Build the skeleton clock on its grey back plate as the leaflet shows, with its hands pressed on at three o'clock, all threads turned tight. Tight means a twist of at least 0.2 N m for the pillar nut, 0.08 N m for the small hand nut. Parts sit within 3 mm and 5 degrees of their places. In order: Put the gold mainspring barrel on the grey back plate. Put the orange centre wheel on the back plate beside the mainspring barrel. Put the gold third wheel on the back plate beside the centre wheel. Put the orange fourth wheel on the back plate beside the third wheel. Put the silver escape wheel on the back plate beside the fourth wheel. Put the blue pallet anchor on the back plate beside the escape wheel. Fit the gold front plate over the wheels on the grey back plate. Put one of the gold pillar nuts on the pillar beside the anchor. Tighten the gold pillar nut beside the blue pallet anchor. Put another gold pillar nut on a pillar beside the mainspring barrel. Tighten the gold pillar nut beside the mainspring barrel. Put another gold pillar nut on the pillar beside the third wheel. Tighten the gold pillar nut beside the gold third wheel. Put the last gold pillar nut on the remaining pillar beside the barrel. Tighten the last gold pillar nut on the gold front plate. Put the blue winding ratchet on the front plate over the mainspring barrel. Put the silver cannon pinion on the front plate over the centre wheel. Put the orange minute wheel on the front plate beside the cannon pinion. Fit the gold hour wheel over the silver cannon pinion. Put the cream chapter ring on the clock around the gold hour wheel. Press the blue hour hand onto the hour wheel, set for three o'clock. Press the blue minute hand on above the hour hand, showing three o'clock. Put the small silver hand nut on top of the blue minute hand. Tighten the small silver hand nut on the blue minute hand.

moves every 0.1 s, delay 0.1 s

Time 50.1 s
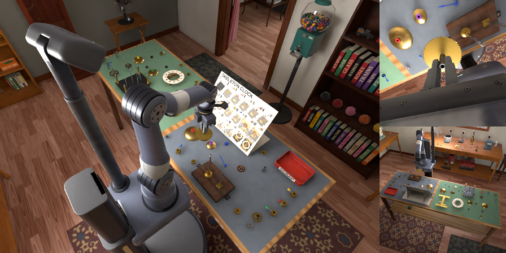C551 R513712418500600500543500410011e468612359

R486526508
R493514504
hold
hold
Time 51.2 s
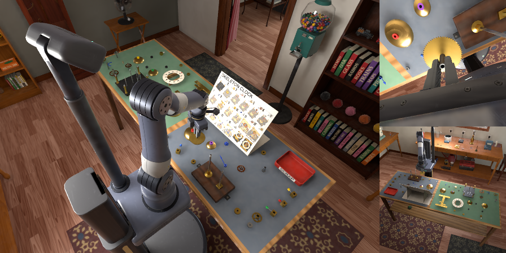C551 R507724422499600500543500410011e472613365

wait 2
B500503500
B500509500
B499515500
R499500501500500499500 B499521500
R499500500 B499527500
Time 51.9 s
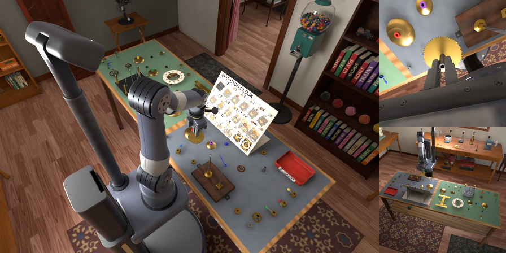C551 R505724424499600500543500410011e469613368

B499533500
B498538500
B498543500
B498548501
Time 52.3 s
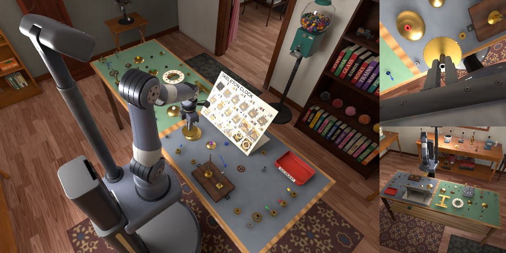C551 R496724435500600500543500410011e461613379

B498553501
B498557500
B498562500
B498564500
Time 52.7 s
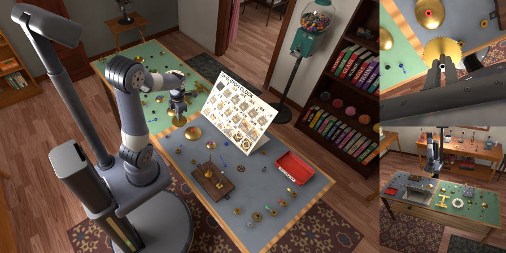C551 R482723453500600500543500410011e447613396

B497567500
B497568500
B497571501
B497573501
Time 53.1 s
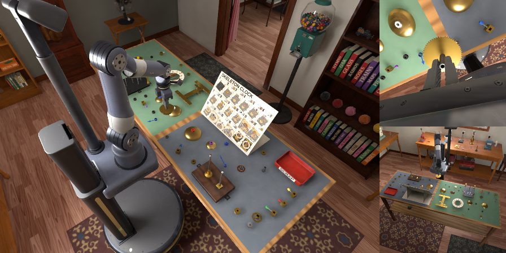C551 R464724475500600500543500410011e429613419

B497573500
B497574500
B497573501
B497574501
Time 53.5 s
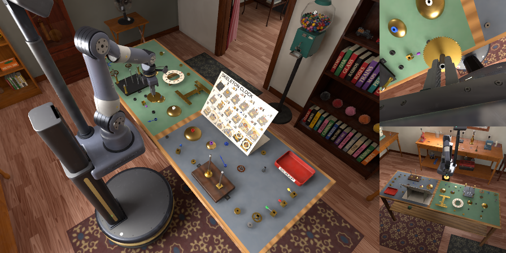C551 R444724500500600500543500410011e409613444

B498572500
B498570500
B497568500
B497563500
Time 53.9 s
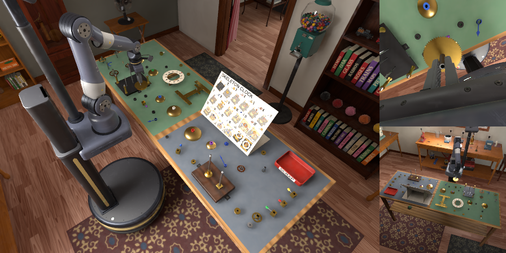C551 R423724528501600499544499410011e389613467

B497561500
B498557501
B498555501
B498549500
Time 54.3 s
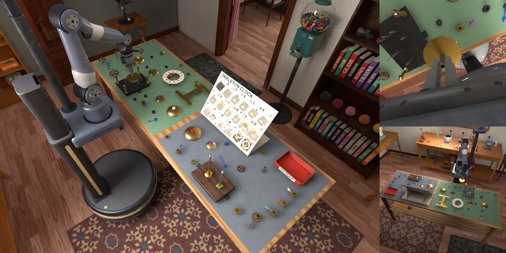C551 R407723546500600500543500410011e372613487

B498544500
B499539500
B499535500
B499528500
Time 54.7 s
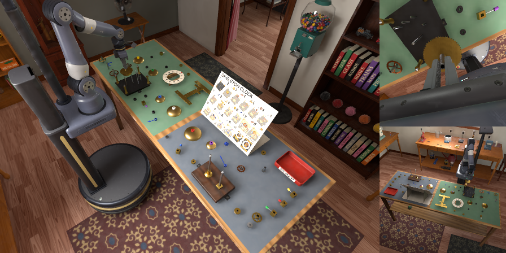C551 R395723561500600500543500410011e359613502

B499522500
B499516500
B500510500
hold
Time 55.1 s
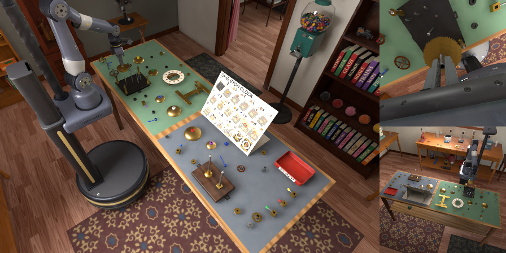C551 R388724570500600500543500410011e353613510

hold
hold
hold
hold
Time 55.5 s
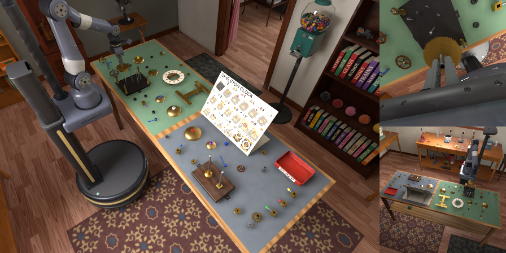C551 R388723570500600500543500410011e352613511

R499505499
R497510500500500501500
R497512501
R499511501500500501500
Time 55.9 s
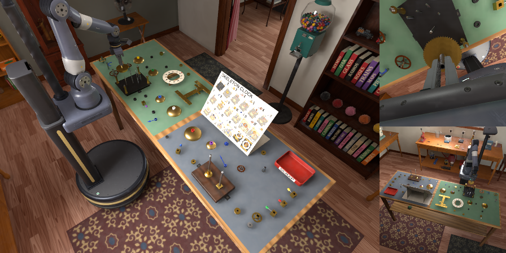C551 R387726571500600500544500410011e353613512

R500506500500500501500
hold
hold
hold
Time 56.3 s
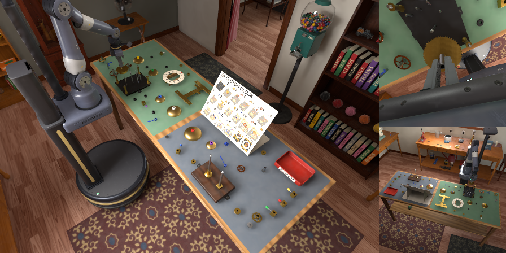C551 R386728571499600500543500410011e355613515

hold
R502500498
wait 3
R503513499
R503524499
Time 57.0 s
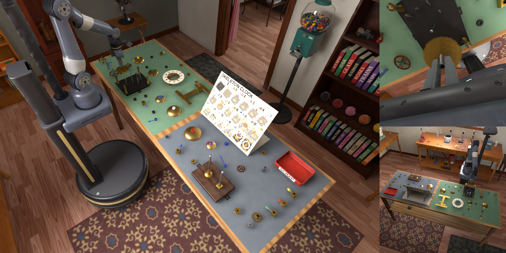C551 R386729571499600500543500410011e355613515

R502527499
R501522498
R501516498
R501511498
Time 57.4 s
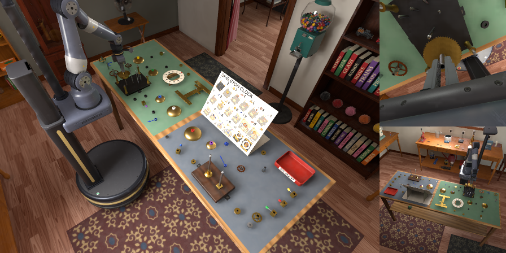C551 R387740571499600500543500410011e360615522

R501514499
R502521499
R502525499
R502526498
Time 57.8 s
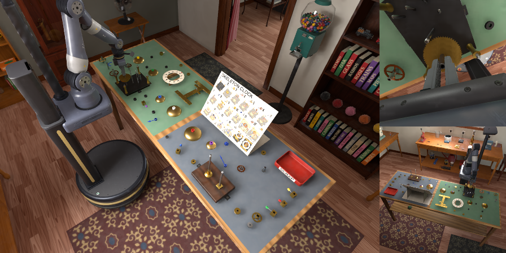C551 R387747571499600500543500410011e363617527

R502526498
R502524498
R502519498
R502513499
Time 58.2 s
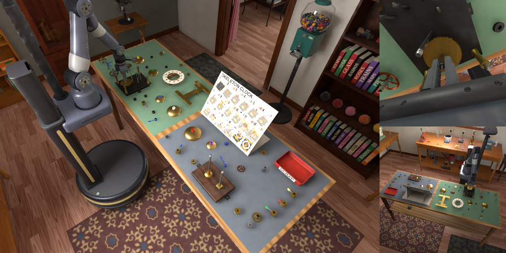C551 R387758571499600500543500410011e370622536

hold
hold
R502500498
hold
R502501498500500500510
